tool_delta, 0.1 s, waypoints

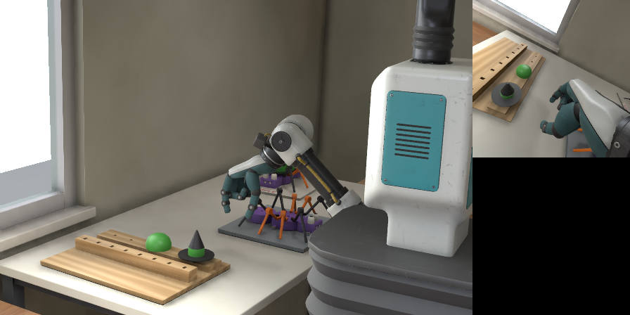R 23 550 1700, -13 98 -17, -80 0 60, 28, tips 15 17 124, 15 76 125, 7 44 74, -10 40 66, -21 39 59. Base. Camera 663, 1 24 97, 100 -3 0

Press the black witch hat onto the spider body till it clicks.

R574516526506519479499t500500500i500500500m500500500r500500500l500500500 B500501500
